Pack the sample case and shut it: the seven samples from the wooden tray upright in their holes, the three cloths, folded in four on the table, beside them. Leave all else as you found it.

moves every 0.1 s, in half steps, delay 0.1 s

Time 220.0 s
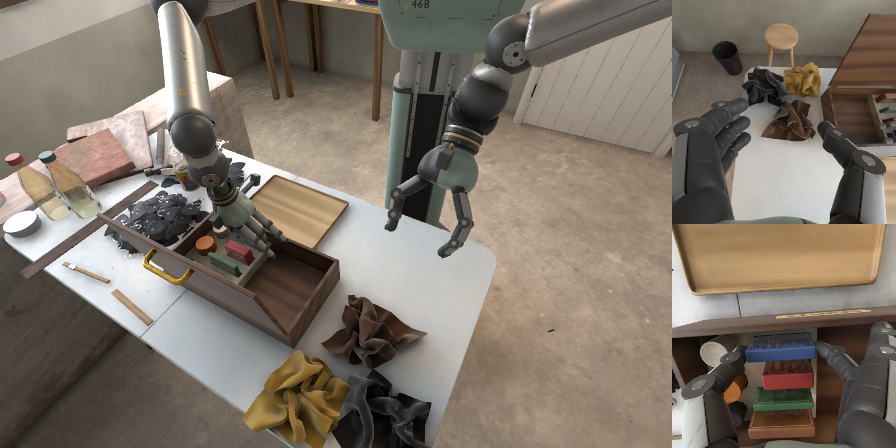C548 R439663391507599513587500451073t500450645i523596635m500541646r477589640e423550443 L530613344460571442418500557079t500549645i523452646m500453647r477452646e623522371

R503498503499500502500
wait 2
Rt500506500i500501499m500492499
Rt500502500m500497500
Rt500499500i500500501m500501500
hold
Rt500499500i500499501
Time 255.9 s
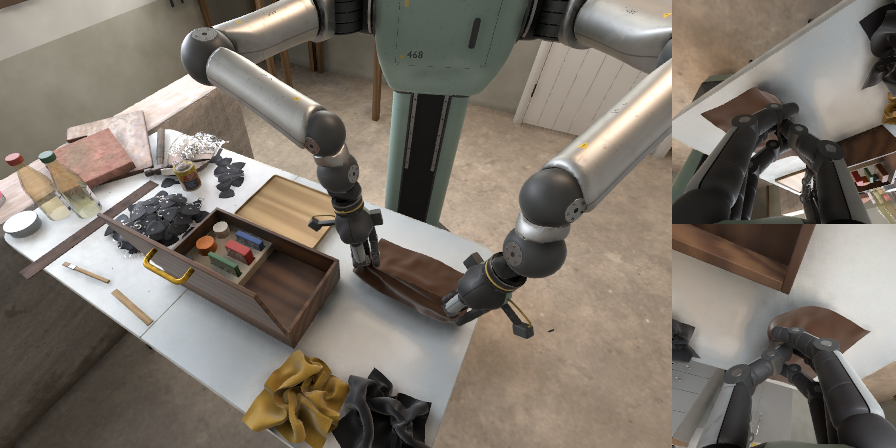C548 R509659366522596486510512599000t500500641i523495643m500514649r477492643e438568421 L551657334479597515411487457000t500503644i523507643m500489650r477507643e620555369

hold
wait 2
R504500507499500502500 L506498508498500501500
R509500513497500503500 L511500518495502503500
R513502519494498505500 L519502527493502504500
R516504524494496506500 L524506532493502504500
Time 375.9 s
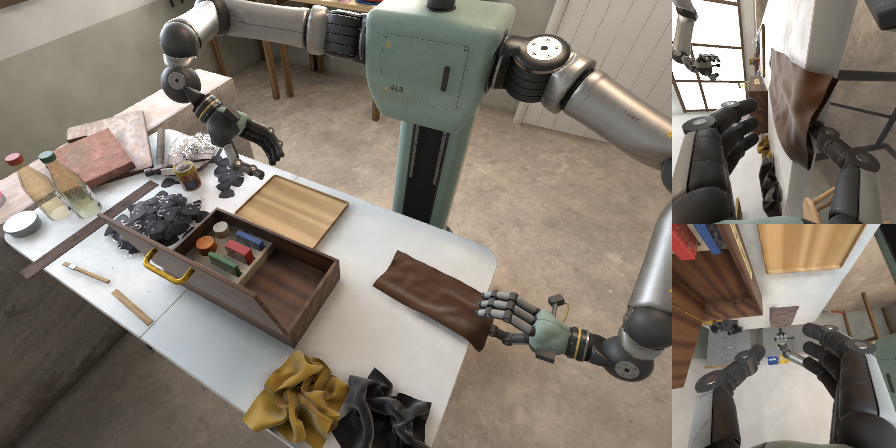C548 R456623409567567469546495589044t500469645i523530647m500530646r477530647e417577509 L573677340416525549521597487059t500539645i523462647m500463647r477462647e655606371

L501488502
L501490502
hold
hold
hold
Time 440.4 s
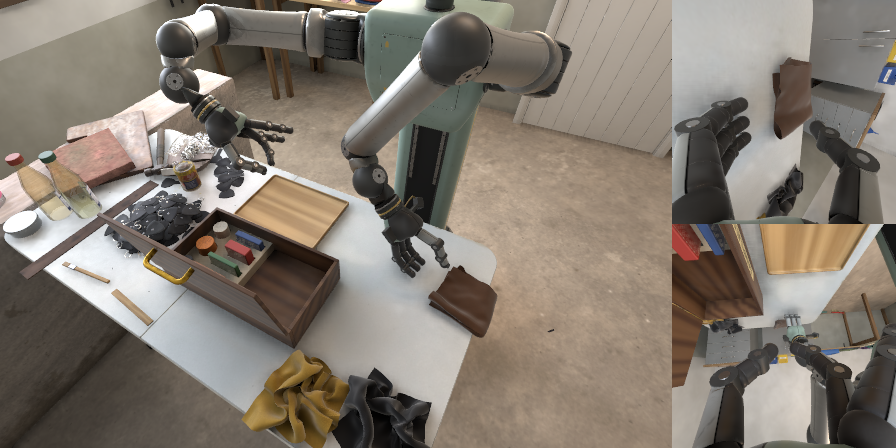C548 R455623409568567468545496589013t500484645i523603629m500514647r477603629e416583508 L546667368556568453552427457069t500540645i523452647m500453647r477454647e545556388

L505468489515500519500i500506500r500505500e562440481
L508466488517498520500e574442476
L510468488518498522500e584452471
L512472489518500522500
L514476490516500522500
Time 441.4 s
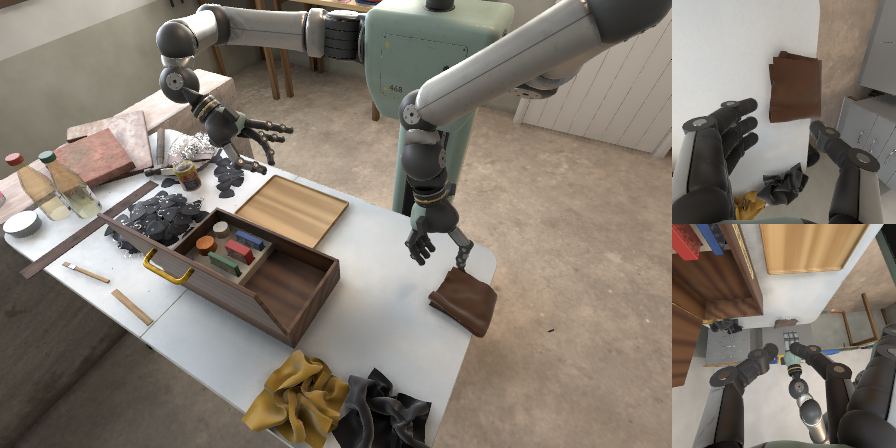C548 R455623409568567468545496589013t500484645i523603629m500514647r477603629e416583508 L551653362525595479574467442061t500540645i523462647m500461647r477462647e591538373

L531484480516498522500e611530477
L534486479517498520500e610542481
L534490477517498520500
L529494480514500517500
L521496485509500513500
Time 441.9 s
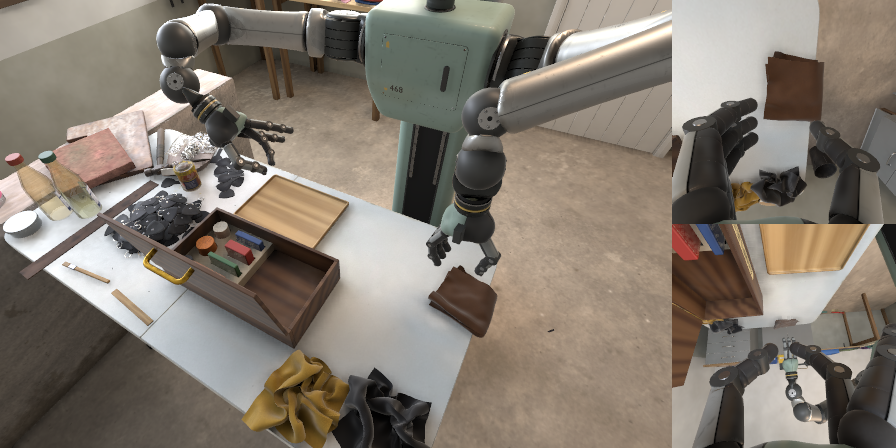C548 R455623409568567468545496589013t500484645i523603629m500514647r477603629e416583508 L559650357506600496580493440061t500540645i523462647m500461647r477462647e622547368

L511496493
hold
hold
hold
L509500497505500506500
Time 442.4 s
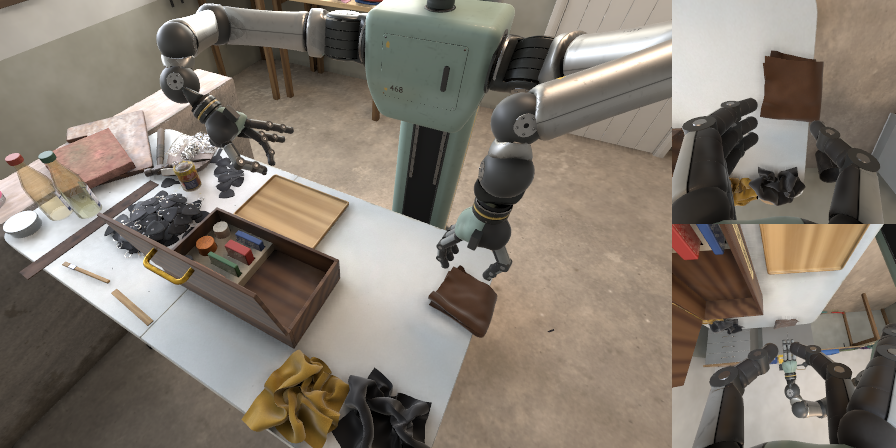C548 R455623409568567468545496589013t500484645i523603629m500514647r477603629e416583508 L561649355500600499580500440061t500540645i523462647m500461647r477462647e630550368

L517502491509500511500e542532498
L528506483512498516500e563554498
L534508479515498521500
L534510477516500524500
L534512479516500524500e561560512
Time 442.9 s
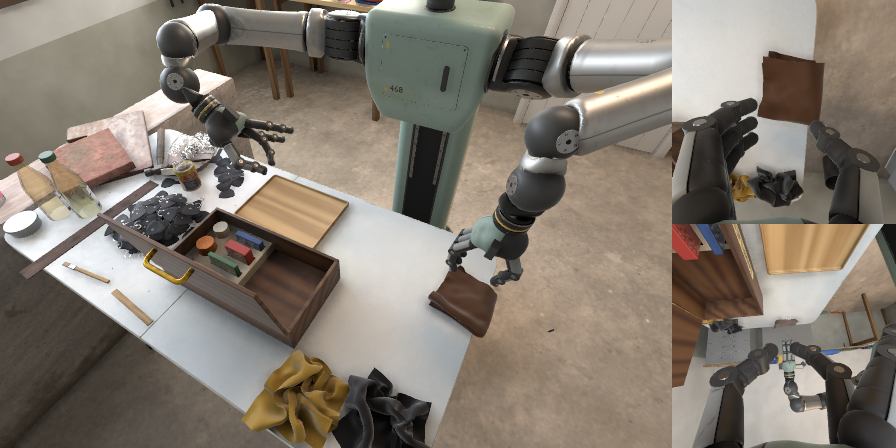C548 R455623409568567468545496589013t500484645i523603629m500514647r477603629e416583508 L566651351488599508580514441061t500540645i523462647m500461647r477462647e643559369

L532514478516500522500e555558512
L531514480516500522500e544550513
L529514481516500524500e538548514
L526516483516500524500e530542511
L526518485516498522500e522538509
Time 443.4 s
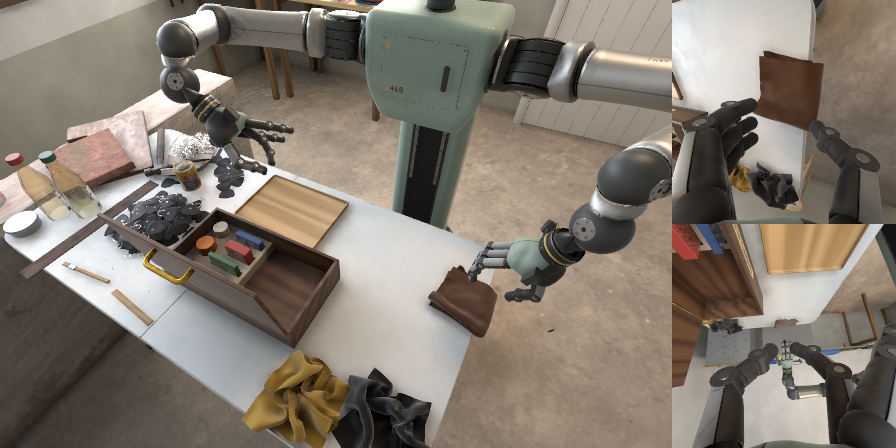C548 R455623409568567468545496589013t500484645i523603629m500514647r477603629e416583508 L574655346467592523574540446061t500540645i523462647m500461647r477462647e657574373

L524518484516498522500e515532507
L523520486516500524500e507528504
L521520485516500524500
L521524485516500522500
L521526485518500522500
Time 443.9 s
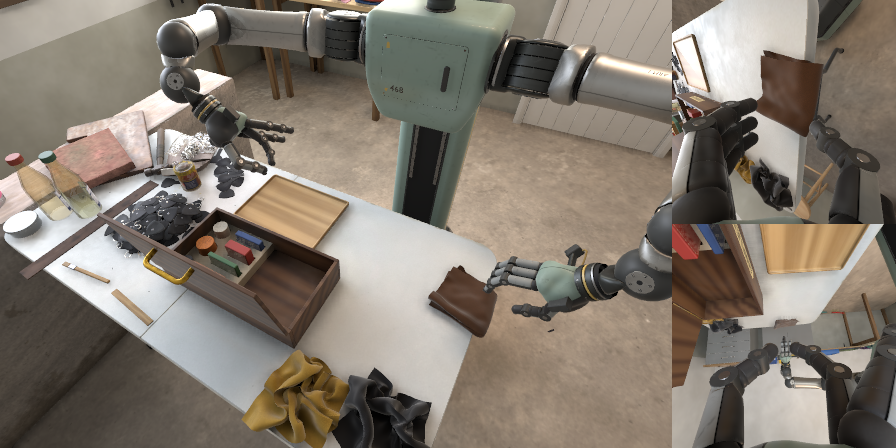C548 R455623409567567468545496589013t500484645i523603629m500514647r477603629e416583508 L580660342448578536563563454061t500540645i523462647m500461647r477462647e662582376

L521528487518500524500
L521530487516498524500
L516532490516498522500
L512534493516500522500
L506536495516500524500
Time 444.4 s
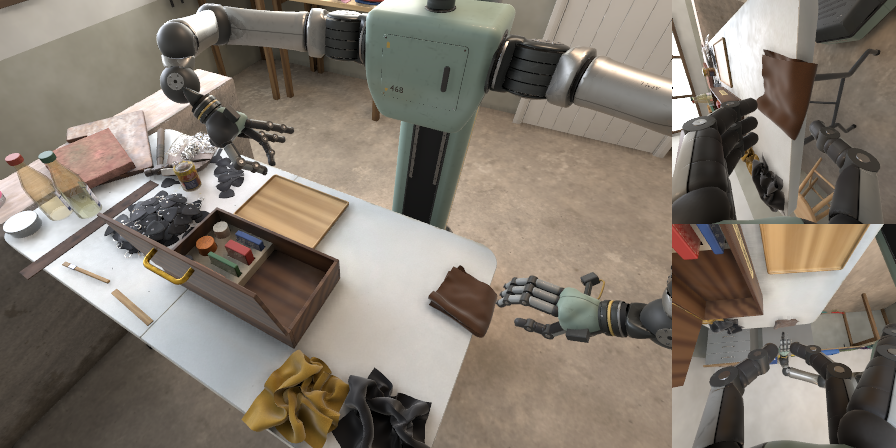C548 R455623409567567468545496589013t500484645i523603629m500514647r477603629e416583508 L585668338433558546548581467061t500540645i523462647m500461647r477462647e658587372

L500536500516498524500
L489540509516500522500
L479542515516500522500
L478536516513500519500
L483526514509498513500
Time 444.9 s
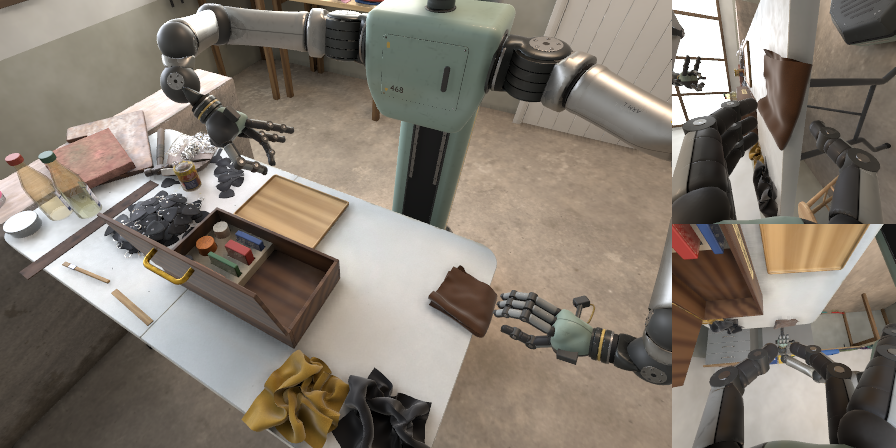C548 R455623409567567468545496589013t500484645i523603629m500514647r477603629e416583508 L582678339423535554529594480061t500540645i523462647m500461647r477462647e651599367

L489512509504498507500
hold
hold
hold
hold
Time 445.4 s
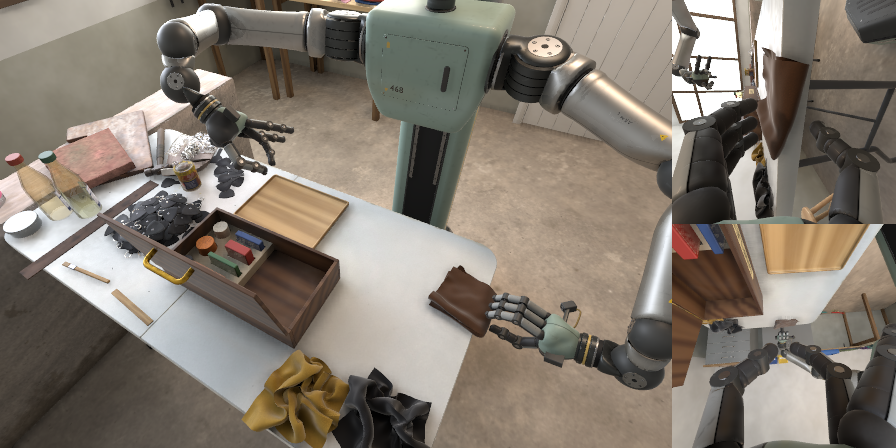C548 R455623409567567469545496589013t500484645i523603629m500514647r477603629e416583508 L580682341421527555523596484061t500540645i523462647m500461647r477462647e650605368

hold
L499498504
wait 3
L493498510
L485496521
L483494522
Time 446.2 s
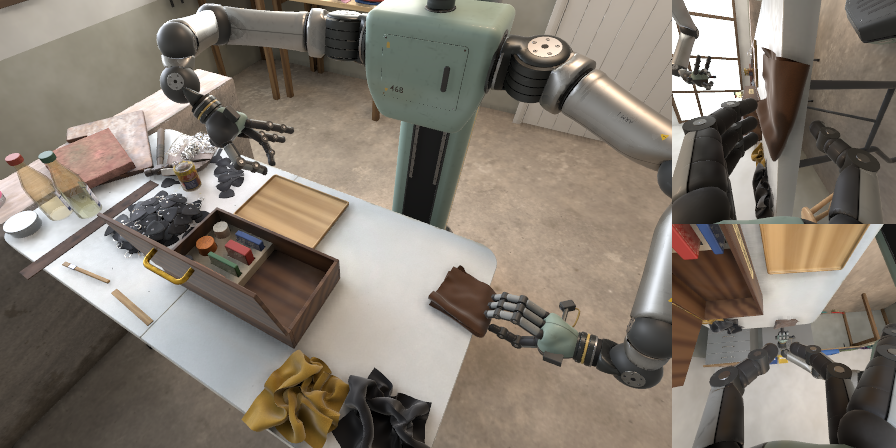C548 R455623409567567469545496589013t500484645i523603629m500514647r477603629e416583508 L579682342421528555523596484061t500540645i523462647m500461647r477462647e650605368

L483492516
L486494510
L491494508
L495494503
L499496502
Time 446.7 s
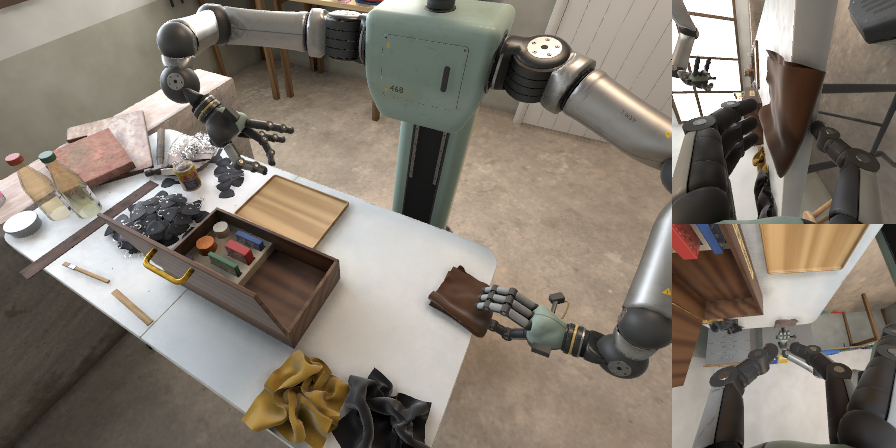C548 R455623409568567469545496589013t500484645i523603629m500514647r477603629e416583508 L575681345421527555523596484061t500540645i523462647m500461647r477462647e653605370

hold
hold
L502498501t500497500i500504500m500504500r500504500
Lt500495500i500505500m500505500r500505500
L502496501i500505500m500505500r500505500
L502496501t500495500i500505500m500505500r500505500
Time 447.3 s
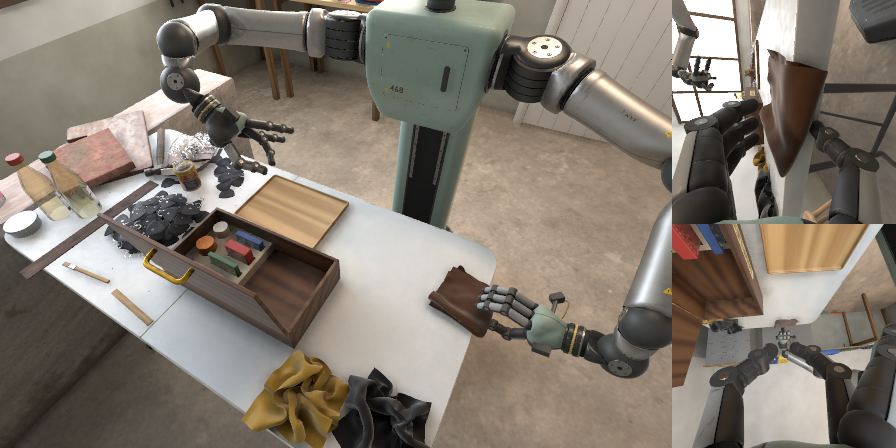C548 R455623409567567469545496589013t500484645i523603629m500514647r477603629e416583508 L575680345421527555523596484056t500538645i523464647m500464647r477464647e653605370

L504498501t500495500i500506500m500505500r500505500
L502498501t500495500i500506500m500506500r500505500
L502498499t500495500i500506500m500506500r500506500
Lt500495500i500506500m500506500r500506500
L502498501t500494500i500506500m500506500r500506500
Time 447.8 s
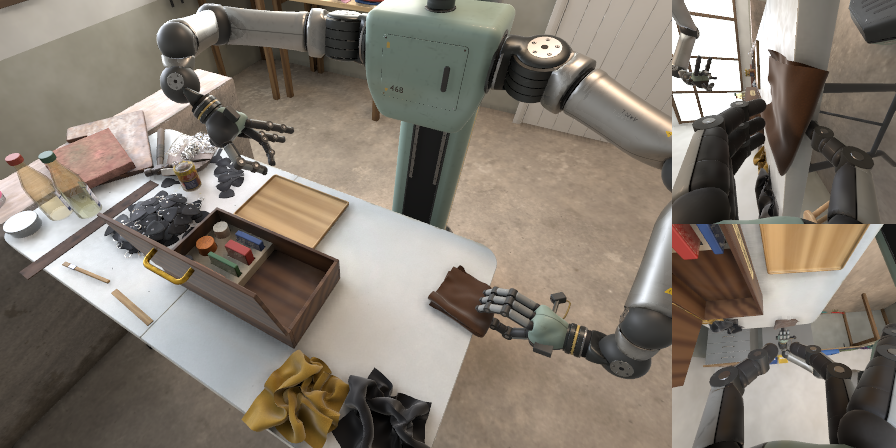C548 R455623409567567469545496589013t500484645i523603629m500514647r477603629e416583508 L576680345421527555523596484043t500532645i523472647m500471647r477471647e653604370

Lt500494500i500506500m500506500r500506500
L502498501t500494500i500506500m500506500r500506500
L504498501t500494500i500506500m500506500r500506500
Lt500494500i500506500m500506500r500506500
L502496501t500494500i500506500m500506500r500506500
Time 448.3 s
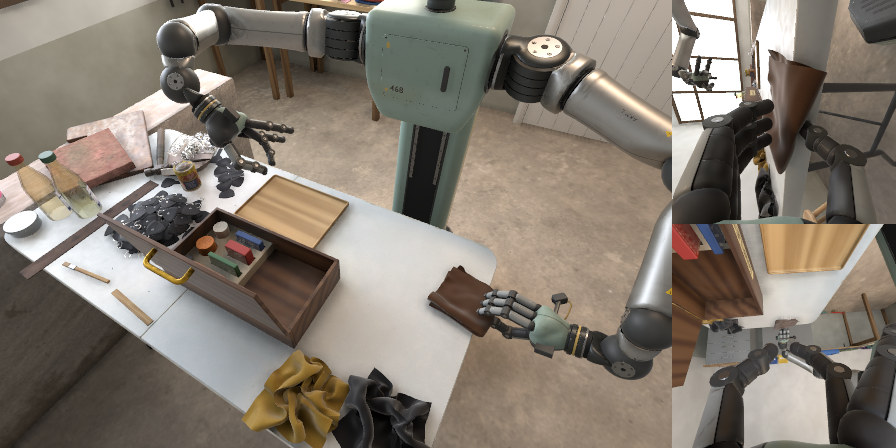C548 R455623409567567469545496589013t500484645i523603629m500514647r477603629e416583508 L576680345421527555523596484026t500524645i523481647m500480647r477480647e653604369

L502496501t500494500i500506500m500506500r500506500
L502498499t500494500i500506500m500506500r500506500
Lt500494500i500506500m500506500r500506500
L502498501t500494500i500506500m500506500r500506500
Lt500494500i500506500m500506500r500506500
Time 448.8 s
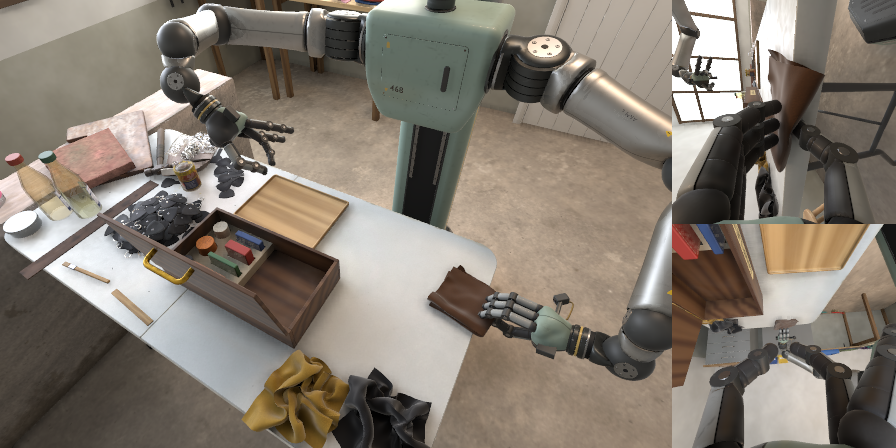C548 R455623409567567469545496589013t500484645i523603629m500514647r477603629e416583508 L577680344421527555523596484010t500516645i523489647m500488647r477488647e652604369

L502496501t500494499i500507499m500506499r500506499
Lt500494499i500507499m500507499r500506499
L502498501i500506499m500507499r500506499
Lt500499500r500505500
Lt500495498i500502499m500505498r500502499
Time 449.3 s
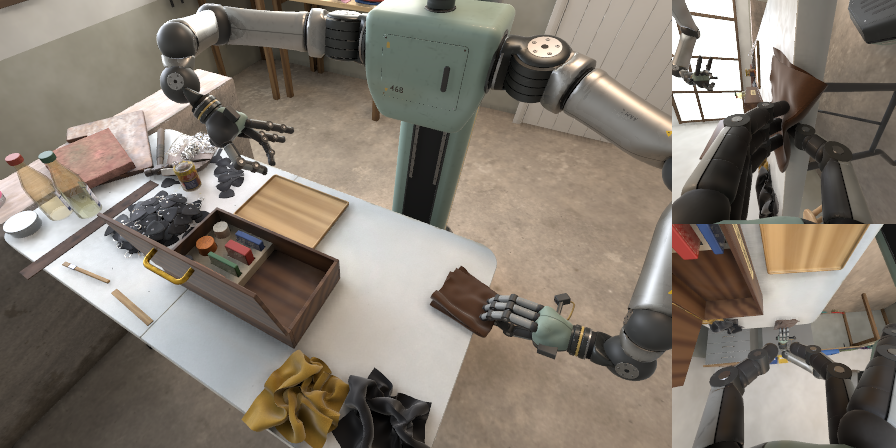C548 R455623409567567469545496589013t500484645i523603629m500514647r477603629e416583508 L577679344421527555523596484000t500511646i523498647m500493648r477496647e652604369

Lt500489496i500504498m500507497r500504498
Lt500486494i500505498m500509496r500505497
Lt500486494i500505498
hold
hold
hold
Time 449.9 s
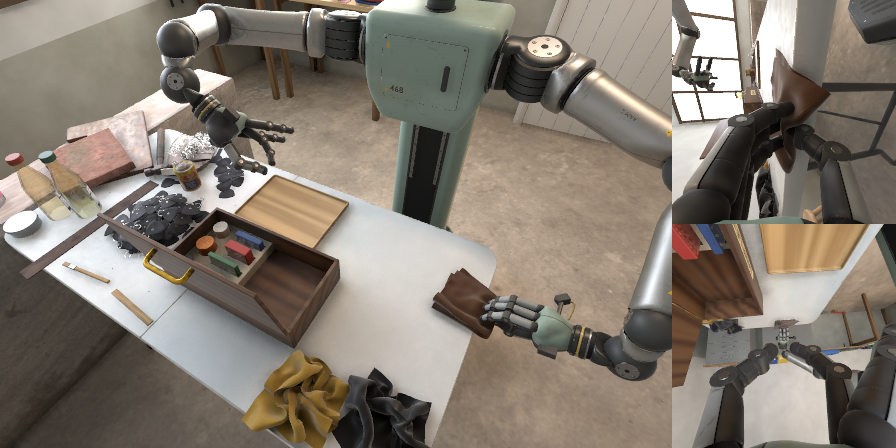C548 R455623409567567469545496589013t500484645i523603629m500514647r477603629e416583508 L577679344421527555523596484000t500510646i523502645m500492648r477498646e652604369

R498498506500502500500 L499492502495500494500
R493496508 L497484503493500489500
R490494514498504501500 L496474505488500484500
R488494517498506501500 L496470505485500479500
R488492517498506501500 L494466506482500476500
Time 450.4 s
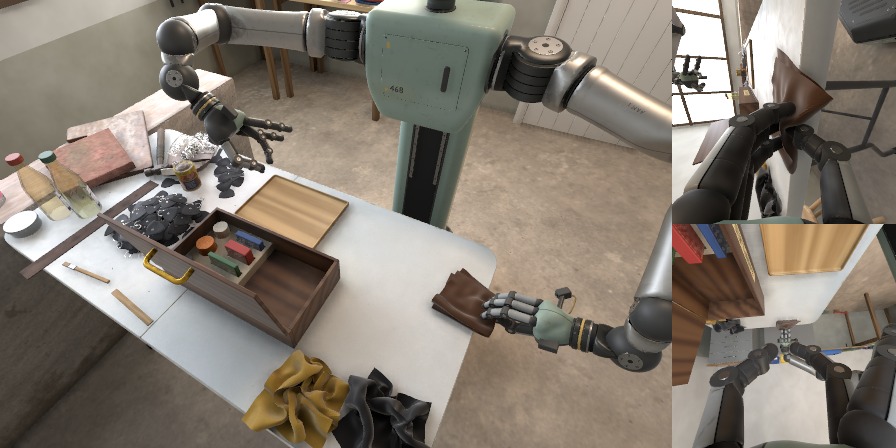C548 R454623410566567466547497588013t500484645i523603629m500514647r477603629e416583510 L576676344424538553531592478000t500510645i523503645m500492649r477499646e655600370

R487492517498506501500 L491464508482500476500
R487494515498506501500 L491464508484500476500
R487494515498506501500 L491464508484500476500
R487492515499506502500 L489462509482502478500
R487492517499506502500 L489460509479502479500
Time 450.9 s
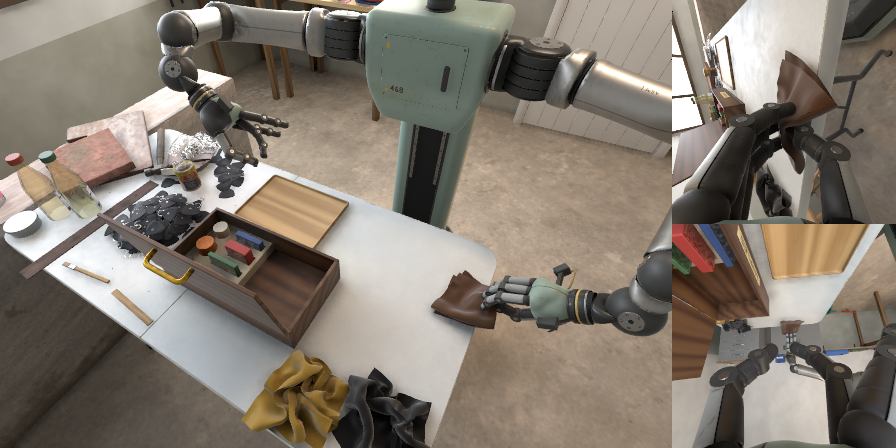C548 R450621414564567461552500585013t500484645i523603629m500514647r477603629e417584517 L574667345435562545551579465000t500510645i523504645m500492649r477499645e661592374

R487494517498504501500 L488460511479502481500
R487494515498504501500 L485458514481502482500
R487492515498506501500 L481458515481502482500
R489492515498506501500 L479458515479502481500
R487492517498506501500 L478458516479504479500
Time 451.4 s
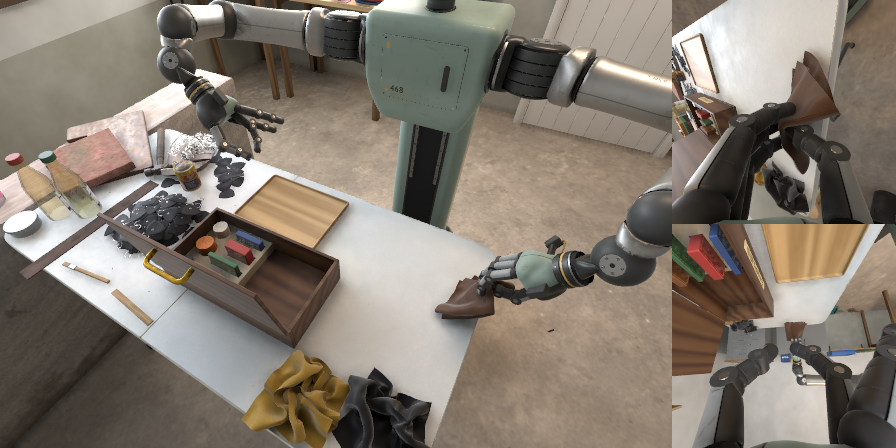C548 R446620418561567457557502582013t500484645i523603629m500514647r477603629e418585522 L570657348449580532563560450000t500510645i523504645m500492649r477499645e663587376

R487492517499506502500 L478458518479504479500
R487494515499506502500 L476462518479502481500
R489494515498504501500 L476466518480502483500
R489494515498504501500 L474466517481508488500
R487492515498506501500 L471468519483514493500
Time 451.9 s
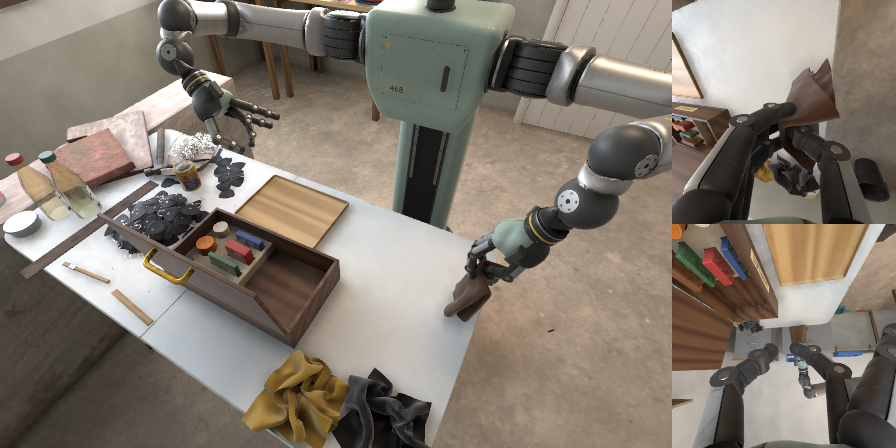C548 R442618421558567453561504580013t500484645i523603629m500514647r477603629e420586527 L564647352465592516569537438000t500509645i523504644m500492649r477499645e657581372

R487492515498506501500 L466470517484518497500e467470484
R489492515498506501500 L459468513484518499500e463460485
R489494515499506502500 L455468511484518499500e457456485
R489494515499506502500 L451470510484518497500e452452486
R490494512 L447472509484520497500e446452486
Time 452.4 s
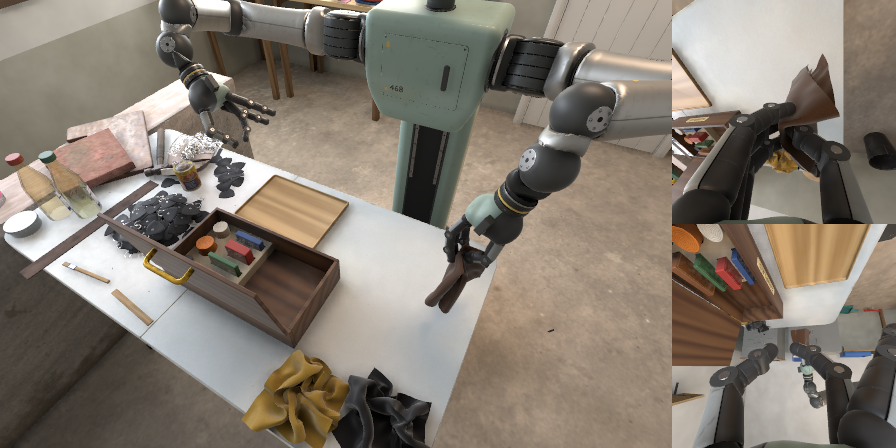C548 R438617425554567449565506576013t500484645i523603629m500514647r477603629e422587532 L553639355470595507559524423000t500509645i523504644m500492649r477499645e648571368

R493494508498502499500 L443472508484520499500
R498496506 L442474505484518499500
L446476507484516499500
L467484505489510501500
hold
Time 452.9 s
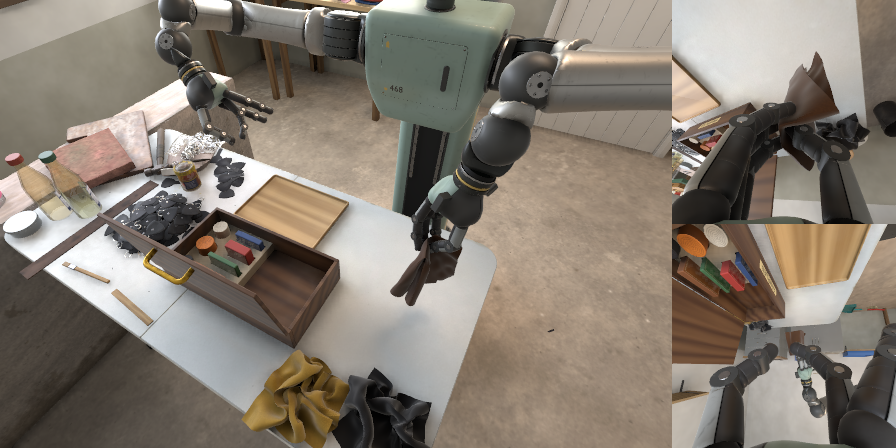C548 R437616426553566447566506575013t500484645i523603629m500514647r477603629e423587535 L538632356472596498545511412000t500509645i523504644m500491649r477499645e633561364

hold
hold
hold
hold
hold
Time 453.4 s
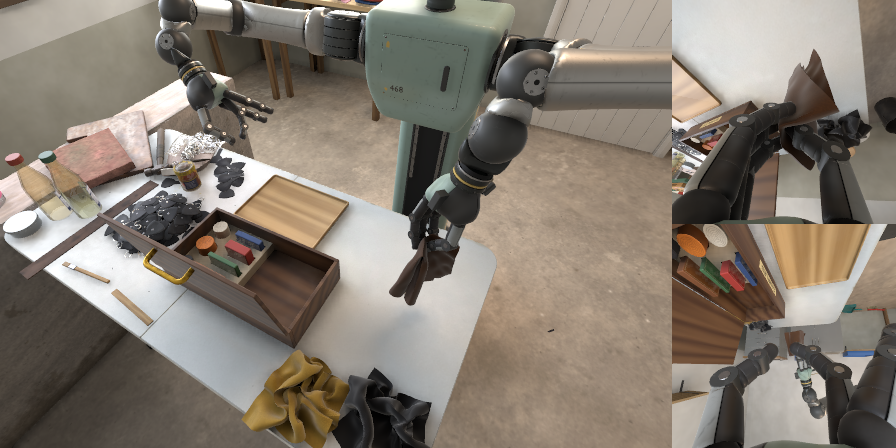C548 R437616426553566447566506575013t500484645i523603629m500514647r477603629e423587535 L537632356471596497545511411000t500509645i523504644m500491649r477499645e632560364

L504500501
hold
hold
hold
R502498501
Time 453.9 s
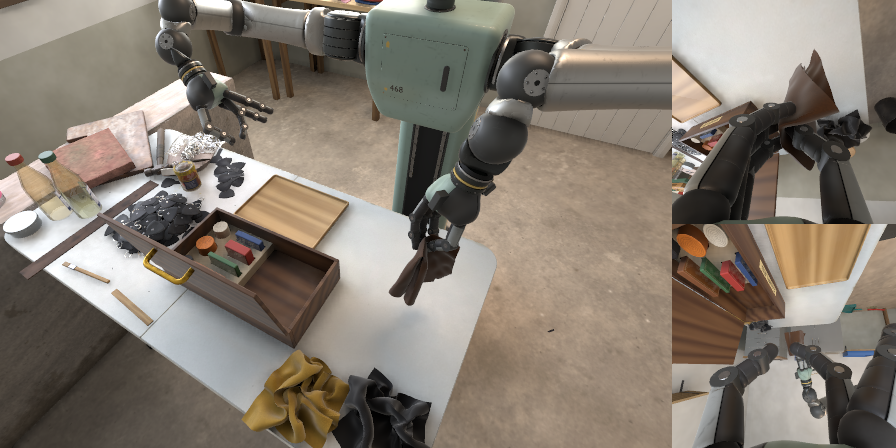C548 R437616426553566447566506575013t500484645i523603629m500514647r477603629e423587535 L538632356471596497545511411000t500509645i523504644m500491649r477499645e632561364

L494496500498504499500
L470488503492510498500
L448484505486516498500
L438482506482518499500
L442486505482518499500r500503499e437472500
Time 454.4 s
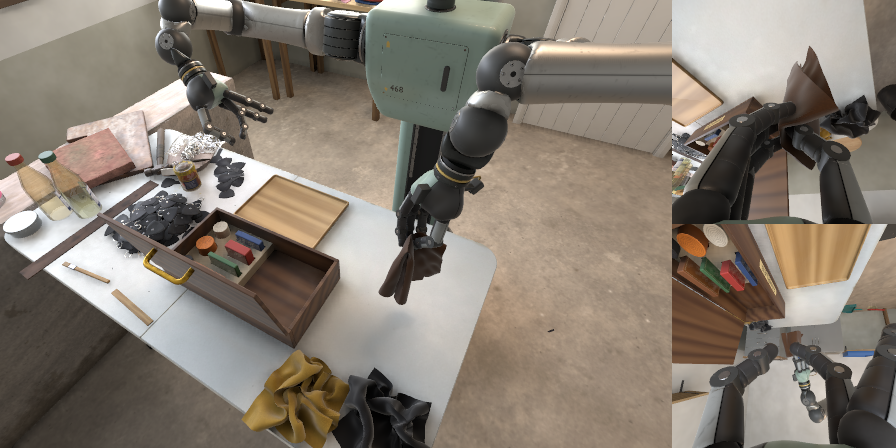C548 R437616426553566447566506575013t500484645i523603629m500514647r477603629e423587534 L530630356472596493537504407000t500509645i523504644m500491649r477500645e625558363

L444488506484518499500e436472504
L446490507486518498500
L444492506487518496500
L444494506487518496500
L443496508487518494500
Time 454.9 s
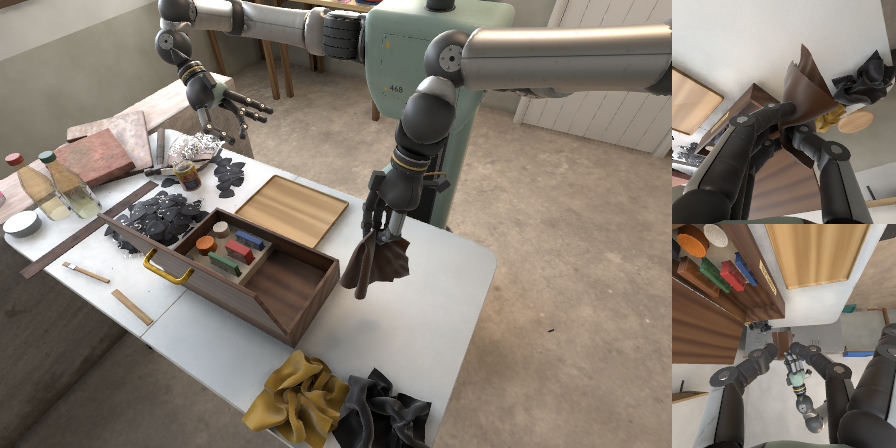C548 R437616426553566447566506575013t500484645i523603629m500514647r477603629e423587534 L513628357474595484520490403000t500509645i523504644m500491649r477500645e608551363

L443496510487518494500
L441494509489518497500
L439494509489518497500
L441496509487516494500
L441496507487516494500e431486527
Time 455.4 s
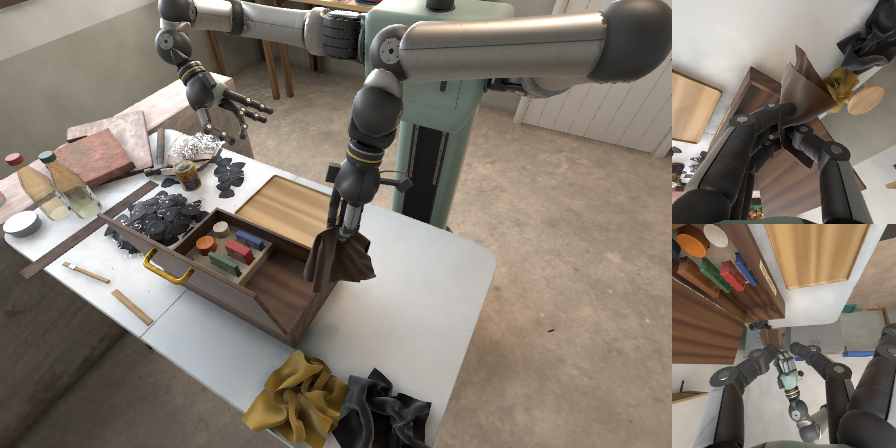C548 R437616426553566447566506575013t500484645i523603629m500514647r477603629e423587534 L496627359476595478503478402000t500509645i523504644m500491649r477500645e589548367

L439496507487518496500e434488530
L442496505489518497500
L444496504489518497500
L446496500487518496500
L446496498487518494500
